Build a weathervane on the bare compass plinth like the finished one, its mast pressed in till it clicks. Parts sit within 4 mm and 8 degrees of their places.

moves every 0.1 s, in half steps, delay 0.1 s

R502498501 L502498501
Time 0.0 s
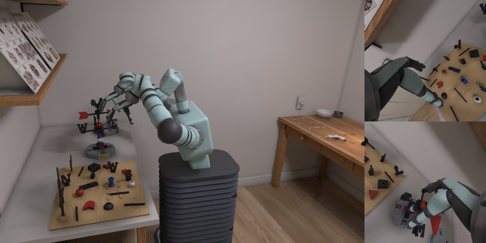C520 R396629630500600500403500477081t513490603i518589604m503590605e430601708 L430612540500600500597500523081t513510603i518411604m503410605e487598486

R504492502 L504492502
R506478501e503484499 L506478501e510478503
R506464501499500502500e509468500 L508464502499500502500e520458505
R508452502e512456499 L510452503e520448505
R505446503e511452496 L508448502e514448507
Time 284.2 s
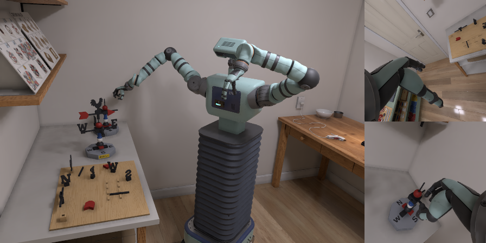C520 R387636716468593484418481554011t514523591i515556592m505536562e477558733 L548577546500600500562500578081t513510603i518411604m503410605e633557550

R534508419506464505500
R534510423507464504500
R533510425507464504500
R533510427507464504500
R533510429507466504500
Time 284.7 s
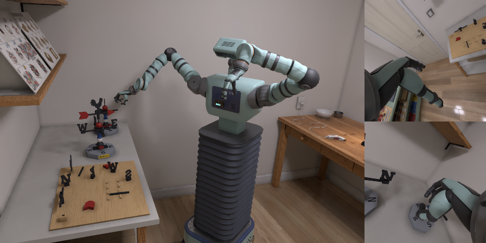C520 R395639694469593481406474523011t514523591i515556592m505536562e476559734 L548577546500600500562500578081t513510603i518411604m503410605e633557550

R533510429507466504500
R535510430507464504500
R534508432509464505500
R534508432509466505500
R536508433510466503500
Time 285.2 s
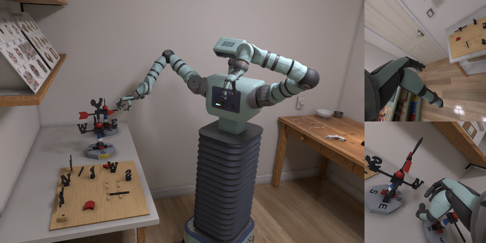C520 R404643675473594479405470488011t514523591i515556592m505536562e473563733 L548577546500600500562500578081t513510603i518411604m503410605e633557550

R538510434510466503500
R538508434510466503500
R536508433510466503500
R536510433510464503500
R537512431509464505500
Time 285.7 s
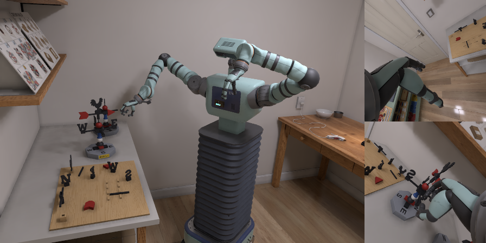C520 R414646656477595480415470456011t514523591i515556592m505536562e467569731 L548577546500600500562500578081t513510603i518411604m503410605e633557550

R537512431509466505500
R536512433510468503500
R536512433512466504500
R536514429511466505500
R534516428511466505500
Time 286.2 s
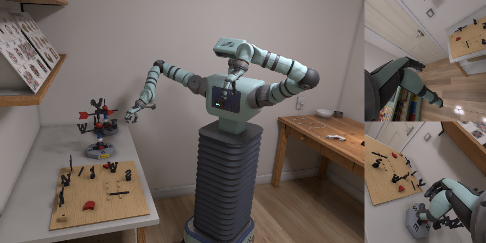C520 R424651635479597484438474426011t514523591i515556592m505536562e456583724 L548577546500600500562500578081t513510603i518411604m503410605e633557550

R532518429511466505500
R531520430511468505500
R527516442509474505500
R519510458507482504500
R510504480
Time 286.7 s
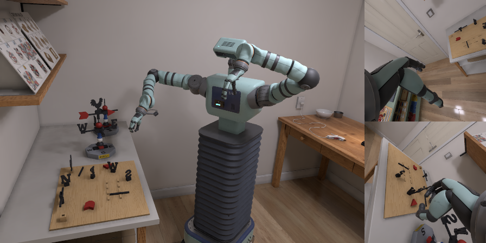C520 R431656618479597487461480410011t514523591i515556592m505536562e450593714 L548577545500600500562500578081t513510603i518411604m503410605e633557550

R506498496500496500500
hold
hold
hold
hold
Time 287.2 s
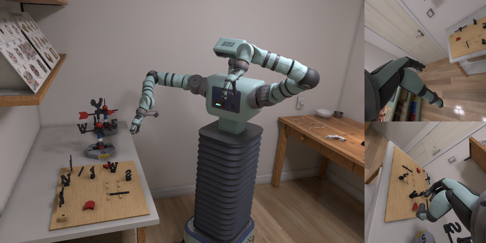C520 R432657615479597488465481408011t514523591i515556592m505536562e449595712 L548577546500600500562500578081t513510603i518411604m503410605e633557550

B503501500
B513502500
R501498498 B527505500
B539507500
B549509500
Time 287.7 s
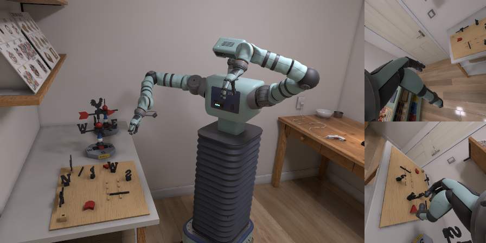C520 R428657607479597487465480408011t514523591i515556592m505536562e444595702 L544576538500600499562501578081t513510603i518411604m503410605e628557540

B554510501
B555511501
B552510500
B545508500
B535506501
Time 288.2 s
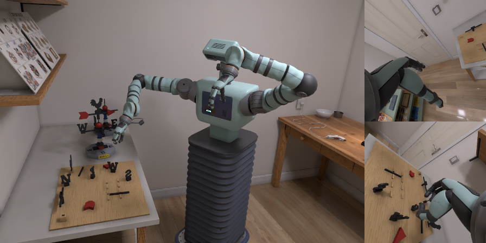C520 R413658579479597488465482408011t514523591i515556592m505536562e431594677 L530578509500600501562499579081t513510603i518411604m503410605e615557515

B522504500
hold
hold
hold
hold
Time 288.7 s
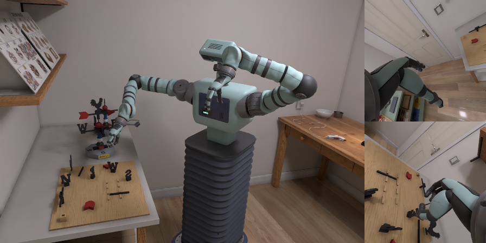C520 R411657575479597488465481408011t514523591i515556592m505536562e428594672 L528577506500600500562500579081t513510603i518411604m503410605e612556510

hold
hold
hold
hold
hold
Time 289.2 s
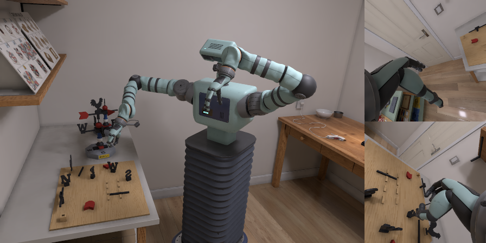C520 R411658574480597488465481408011t514523591i515556592m505536562e428595672 L527577505500600501562499579081t513510603i518411604m503410605e612557510

R511502488502492501500
R515512465505486503500 L502498501
R519522445508478506500
R524528429510472507500
R525532423510470507500
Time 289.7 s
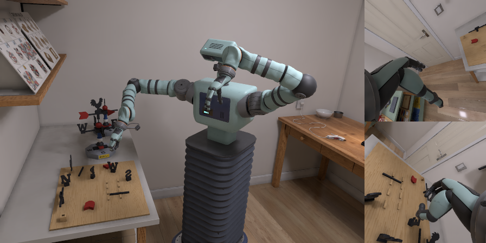C520 R415662563478597490481486403011t514523591i515556592m505536562e425601661 L527577505500600500562500579081t513510603i518411604m503410605e612557510

R528536422510468507500
R528542422509468509500
R525550423509470509500
R524558427507472508500
R520564434507474508500
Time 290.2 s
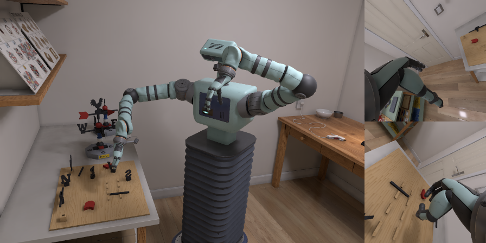C520 R420674544474596492508494400011t514523591i515556592m505536562e425609642 L527577506500600500562500579081t513510603i518411604m503410605e612557510

R515564449505478507500
R510560467504482506500
R506548483503488504500
R503536495501492503500
R502518501
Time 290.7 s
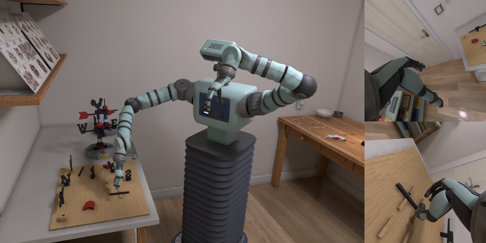C520 R423691533471595492525500403011t514523591i515556592m505536562e429618626 L527577505500600500562500579081t513510603i518411604m503410605e612557510

hold
hold
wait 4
R500496504
hold
hold
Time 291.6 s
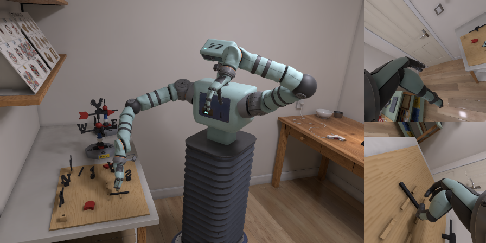C520 R423692533470595491526500404011t514523591i515556592m505536562e430619625 L527577505500600500562500579081t513510603i518411604m503410605e612557510

hold
R503510499
R502522496502498501500
R501526498
R502524501
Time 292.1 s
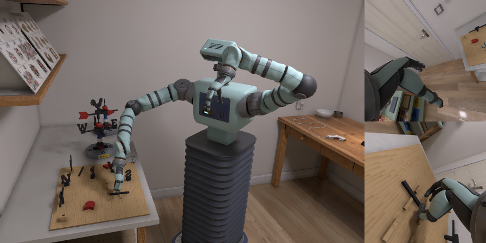C520 R423697532470595492527501404011t514523591i515556592m505536562e431621623 L527577505500600500562500579081t513510603i518411604m503410605e612557510

R502524501
R502520501
R501510503
hold
hold
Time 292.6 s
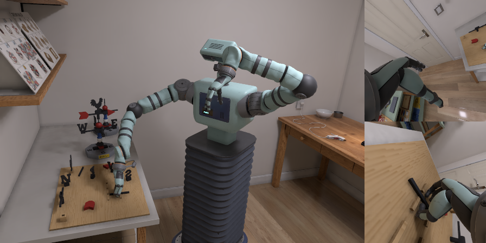C520 R422701532470595492527500404010t514523591i515555591m505536562e433624622 L528577505500600500562500579081t513510603i518411604m503410605e612557510

Rt501500500
Rt501503500i500498501
Rt501505500i500496501
hold
Ri500495500
Ri501495500
Rt500501500
